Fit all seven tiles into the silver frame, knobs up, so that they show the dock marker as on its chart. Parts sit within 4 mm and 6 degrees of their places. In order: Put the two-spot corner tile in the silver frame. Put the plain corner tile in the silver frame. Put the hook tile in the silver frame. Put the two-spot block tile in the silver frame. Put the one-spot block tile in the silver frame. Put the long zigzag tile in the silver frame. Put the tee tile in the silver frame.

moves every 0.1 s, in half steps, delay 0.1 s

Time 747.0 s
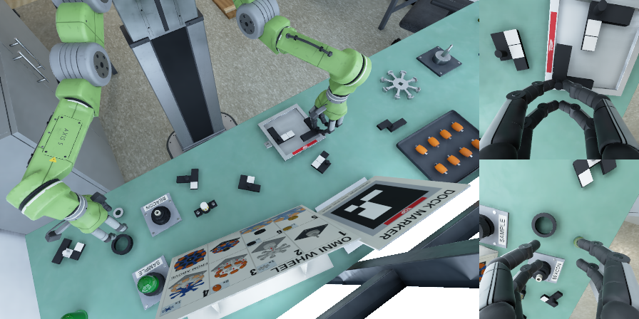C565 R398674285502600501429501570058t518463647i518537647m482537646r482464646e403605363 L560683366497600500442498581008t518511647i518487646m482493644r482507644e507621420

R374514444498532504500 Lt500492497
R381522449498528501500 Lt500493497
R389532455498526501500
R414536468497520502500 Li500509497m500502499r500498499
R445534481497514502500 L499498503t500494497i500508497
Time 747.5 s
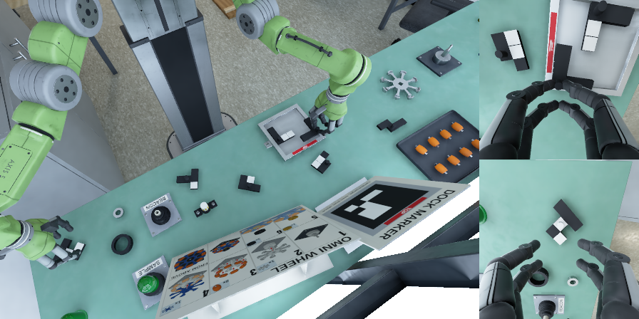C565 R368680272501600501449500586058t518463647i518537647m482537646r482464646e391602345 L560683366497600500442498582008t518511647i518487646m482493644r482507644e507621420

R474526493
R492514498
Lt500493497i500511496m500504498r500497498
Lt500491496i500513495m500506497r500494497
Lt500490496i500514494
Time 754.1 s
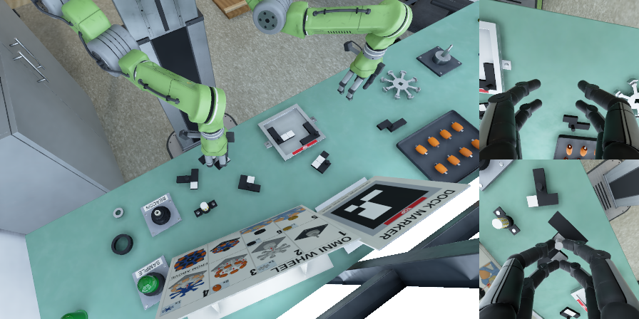C565 R479672335499600500507500600008t518488646i518512647m482506644r482494644e417612380 L589673395500600500580500561058t518537647i518463647m482464647r482537647e518620425

R615506580503516498500t500508497m500496498r500504498
R613508581501516497500i500489495
R612510582501514497500
R608514584501512497500i500489496
R600522580501512497500
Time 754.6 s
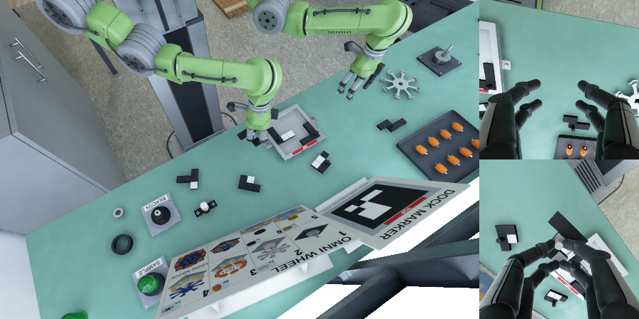C565 R509674355499600500521500598008t518488647i518512646m482506644r482494644e436611379 L589673395500600500580499561058t518537647i518463647m482464647r482537647e518620425

R588528572501510497500
R561530553502508496500
R535528532
R512520514501502497500m500497499r500503499
R501508504t500507497i500489496
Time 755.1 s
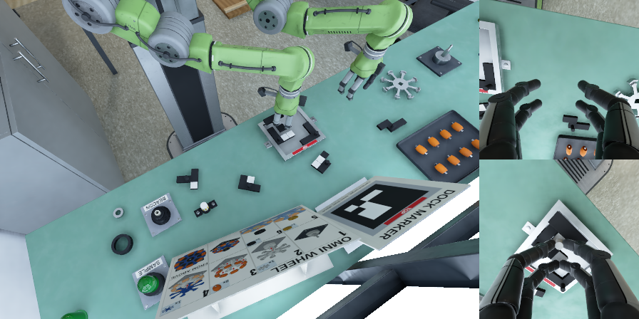C565 R528682370499600501528499596008t518488647i518512647m482506644r482494644e453607382 L589673395500600500579500561058t518537647i518463647m482464647r482537647e518620425

R498502501i500490496
hold
Rm500497499r500503499
hold
Rr500502499
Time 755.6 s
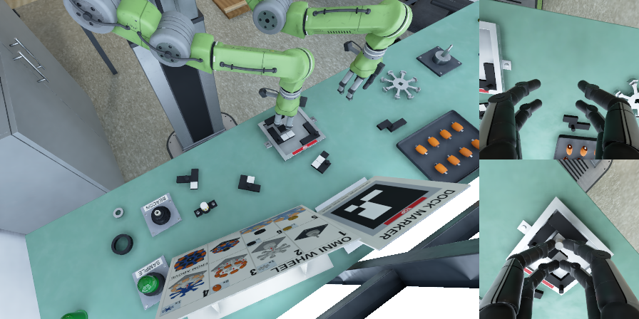C565 R529683371500600501528499596008t518488647i518513647m482507644r482493644e454607382 L589673395500600500580500561058t518537647i518463647m482464647r482537647e518620425

Rm500498499
R496498501 L496496501
R493498500 L494496499
hold
hold
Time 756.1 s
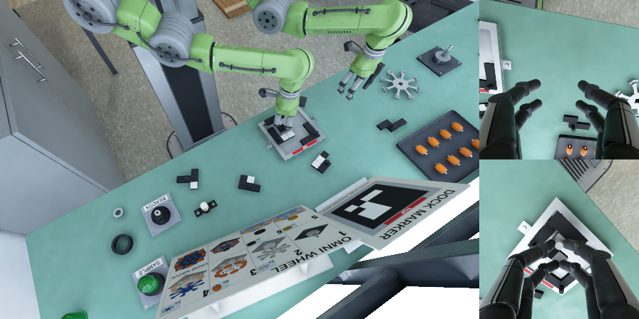C565 R529683371500600501528499596008t518488647i518513647m482507644r482493644e453607382 L589673395500600500579500561058t518537647i518463647m482464647r482537647e518620425

hold
R496506501
R494514502502498499500
R494518502
R496514501
R497510499
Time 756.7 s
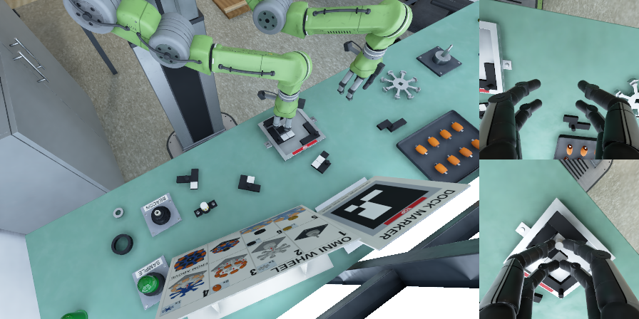C565 R528686371500600502527498596008t518488647i518513647m482507644r482493644e453608382 L589673395500600500580500561058t518537647i518463647m482464647r482537647e518620425

R497506499
R498504501
R497504502
R496506501
R494508499
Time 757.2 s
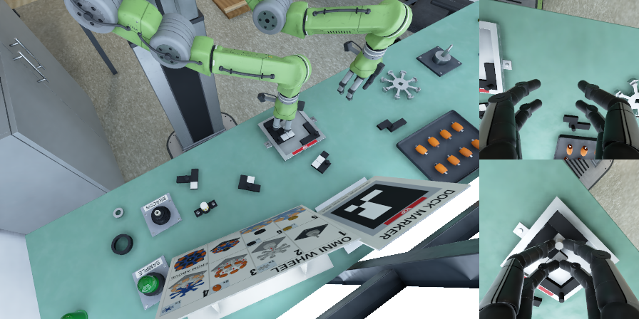C565 R528688371500600502527498596008t518488647i518513647m482507644r482493644e453608382 L589673395500600500580500561058t518537647i518463647m482464647r482537647e518620425

R494508499
hold
hold
R496500501
hold
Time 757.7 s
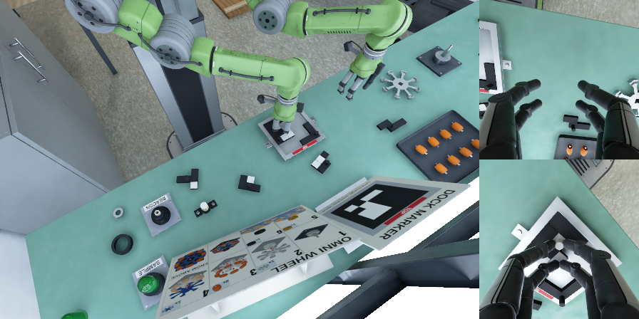C565 R528690371500600502527498596008t518489646i518513647m482507644r482493644e453608381 L589673395500600500580500561058t518537647i518463647m482464647r482537647e518620425

hold
R496500501t500505498i500492497
Rt500502499i500497499m500499499r500501499
Rt500499500i500501500m500501500r500499500
R497496499t500498500i500501500m500502500r500498500
R497494499t500498500i500502500m500502500r500498500
R498488501t500497500i500502500m500503500r500497500
R498476501t500495500i500505500m500507501r500493501
R498462501498500501500t500490500i500510500m500513502r500486502
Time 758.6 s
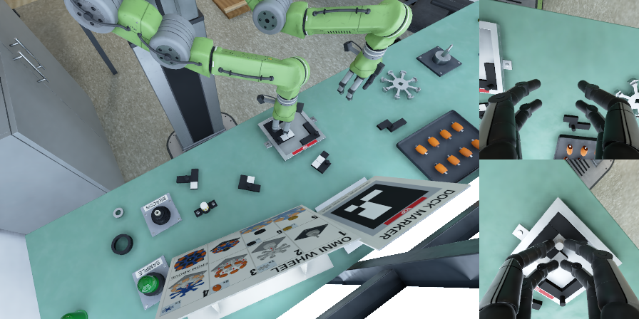C565 R528689370500600502527498596014t518486647i518515647m482509644r482491644e453608381 L589673395500600500580500561058t518537647i518463647m482464647r482537647e518620425

R498456501t500485500i500514500m500518502r500481502
R498458501497500499500t500483500i500517499m500521501r500479501
R497474502t500486500i500514500m500517501r500483501
R497488502498500501500t500492500m500511500
Ri500504500r500495500
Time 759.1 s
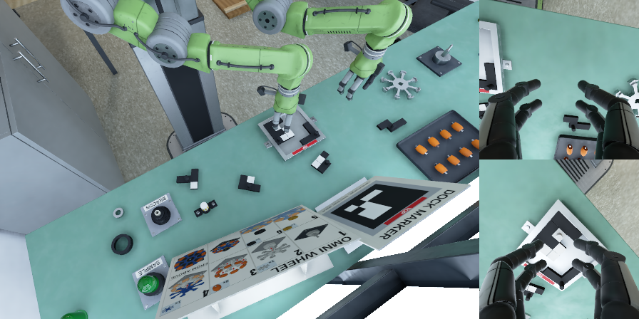C565 R528680370501600500527500596051t518466647i518533647m482531647r482468647e451608382 L589673395500600500580500561058t518537647i518463647m482464647r482537647e518620425

hold
B500501500
B501506500
B501515500
B502525500
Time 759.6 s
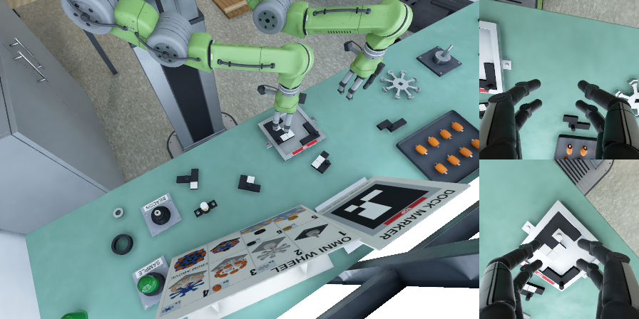C565 R528680371500600500527500596058t518463647i518537647m482537647r482463647e453607383 L589673395500600500580499561058t518537647i518463647m482464647r482537647e519620425

B503535500
B504544501
B504550501
R504500502 B504554500
B504554500
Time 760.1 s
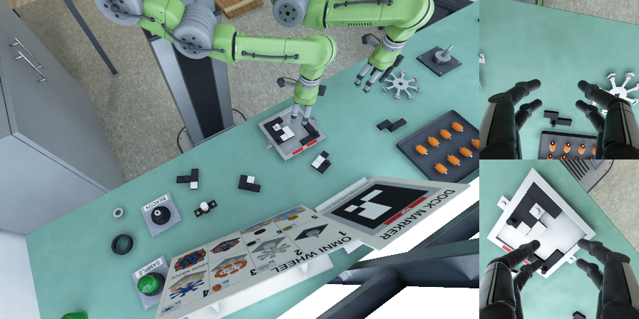C565 R543680377500600500527500596058t518463647i518537647m482537647r482463647e470607390 L604672402501600500579499561058t518537647i518463647m482464647r482537647e536620433

B504553500
L493496500 B504549500
B504544500
B503537501
B502527501
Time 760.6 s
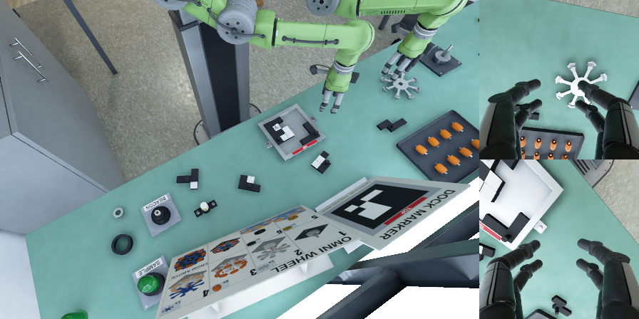C565 R570680389500600500527501596058t518463647i518537647m482537647r482463647e494607401 L631673414500600500579500561058t518537647i518463647m482464647r482537647e560620443

B501517500
hold
hold
hold
hold
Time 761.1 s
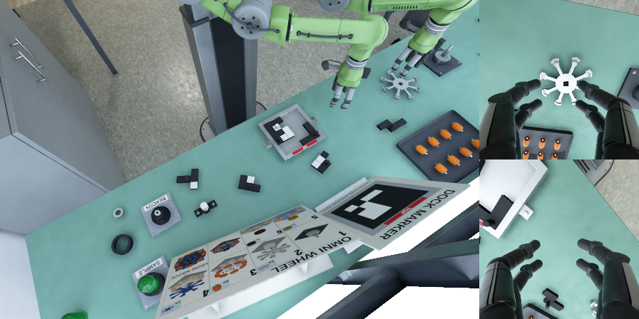C565 R578680393499600500527501596058t518463647i518537647m482537647r482463647e501608404 L639673417500600500579500561058t518537647i518463647m482464647r482537647e567621447

hold
hold
hold
hold
hold
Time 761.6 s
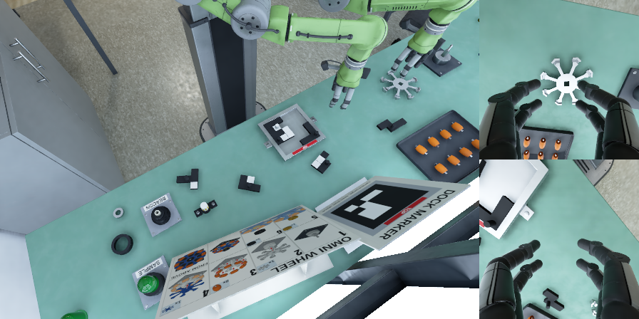C565 R578680393499600500527500596058t518463647i518537647m482537647r482463647e502607404 L638673417500600500579500561058t518537647i518463647m482464647r482537647e567620447

R487492492 L485496488500502500500
R475488480 L474498474500506500500
R456488459 L453502450500510500500
R436492439500498500500 L433504427500516500500
R420494421 L418502408500522500500
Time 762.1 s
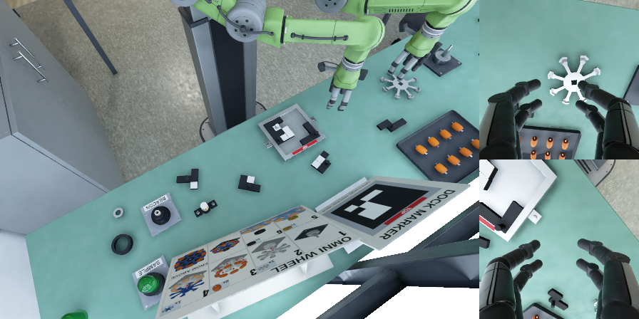C565 R574678390500600500527500596058t518463647i518537647m482537647r482463647e497609403 L635673413500600500581500559058t518537647i518463647m482464647r482537647e565621446

R408494412500498500500 L408502400500528500500
R405496407 L403502396498530501500
R404498405498498501500 L403504396498532501500
R405500407 L406504397498532501500
R406500408499496503500 L406502397498534501500
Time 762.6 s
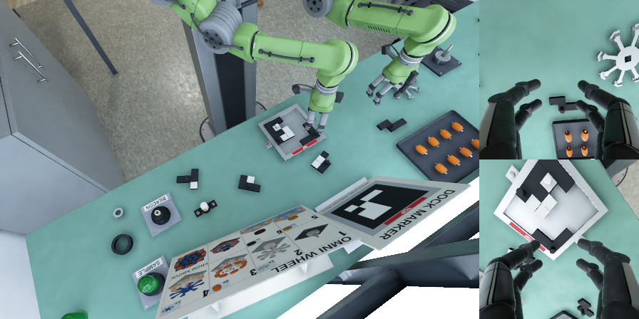C565 R551677366501600500526500597058t518463647i518537647m482537647r482463647e480614399 L610674386501600501593499537058t518537647i518463647m482463647r482537647e557622441

R405500407 L405502395498534501500
R404500405 L405502395498534501500
R404500405498498501500 L405504395497532502500
R404504408 L403506396497532502500
R405508407498498501500 L404510398498532501500
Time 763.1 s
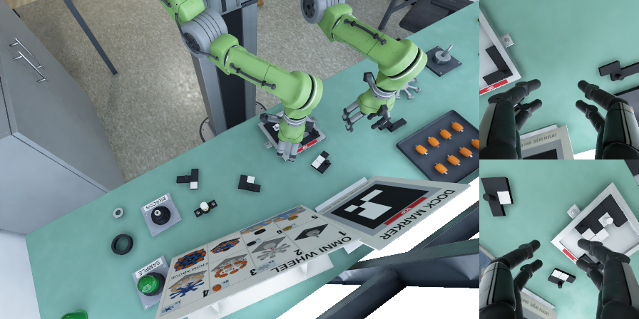C565 R526677342500600501523499597058t518463647i518537647m482537647r482463647e470614395 L586676359501600501600499508058t518537647i518463647m482463647r482537647e554619429

R408512407498498501500 L407514398498530501500
R415518415498498501500 L414520406498526501500
R426522427498498501500 L425524418498522501500
R447522449 L445524443498514501500
R469520470 L468522466496508501500
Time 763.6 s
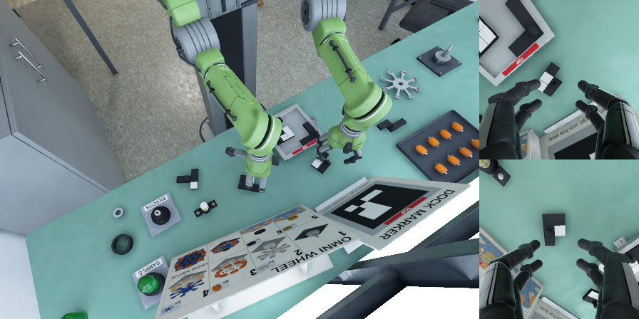C565 R505681321501600501522499598058t518463647i518537647m482537647r482463647e467614387 L565680336501600501599500485058t518537647i518463647m482463647r482537647e549611410

R485514488 L488516489496504501500
R496506501 L499508498
R502500503
hold
hold
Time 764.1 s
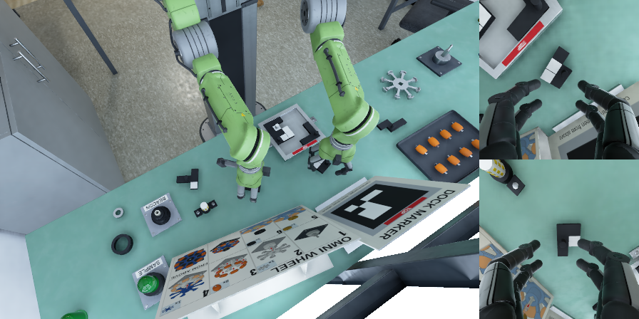C565 R499684315500600500521500598058t518463647i518537647m482537647r482463647e466614385 L559684330500600500598500479058t518537647i518463647m482463647r482537647e548609405

hold
hold
hold
R502498503 L502498506
hold
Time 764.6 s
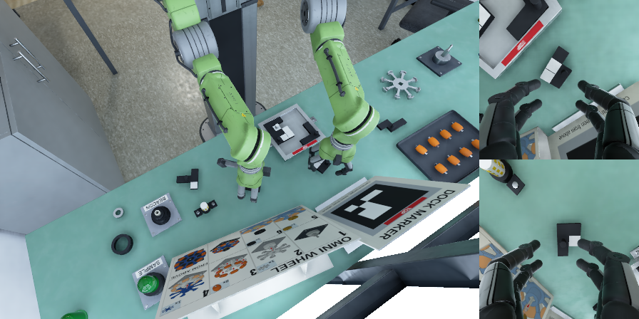C565 R500685315500600500522500598058t518463647i518537647m482537647r482463647e466614385 L559685330500600500598500479058t518537647i518463647m482463647r482537647e548609406

L502498503
hold
hold
L503510505t500497500i500503500m500503500r500497500
R499498503 L508520509t500491500i500509500m500508500r500492500
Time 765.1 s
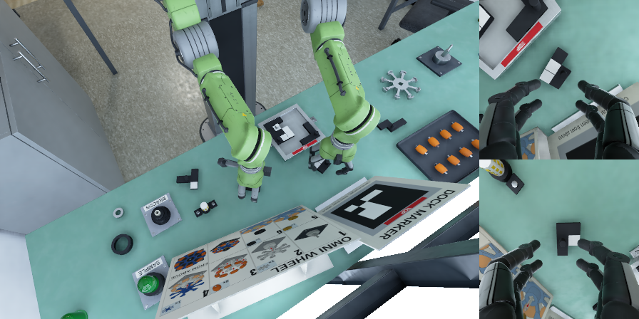C565 R500685315500600500522500598058t518463647i518537647m482537647r482463647e466614385 L559685330500600500598500479058t518537647i518463647m482463647r482537647e548609406

L511526510t500488500i500512500m500512500r500488500
L510526508501500502500t500487500i500512500m500512500r500488500
L506520506t500487500i500513500m500512500r500488500
L502512503500500500500t500487500i500513500m500512500r500488500
L499506503t500494500i500513500m500512500r500488500
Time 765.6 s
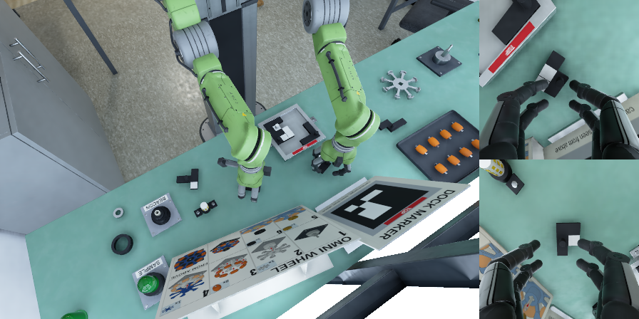C565 R500685315500600500522500598058t518463647i518537647m482537647r482463647e466614385 L561691331499600500598501479029t518521647i518476647m482477647r482524647e549609405

Lt500494500i500506500m500505500r500494500
Li500505500m500506500r500494500
Lt500492497i500509496m500508496r500492496
Lt500486493i500520490m500519491r500482491
L499496503t500484492i500523488m500520490r500481490
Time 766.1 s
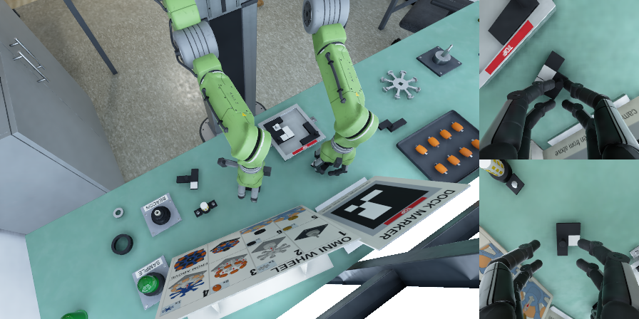C565 R500685315500600500522500598058t518463647i518537647m482537647r482463647e466614385 L561692331500600500598500479010t518512647i518487647m482488646r482511646e549609405

L501486504500494500500t500487494i500519491m500511495r500489495
L499474506500484500500t500488495
L495460518500460500500i500518492m500509496
L489452531500436500500r500491496
L482458550500418500500e487532554
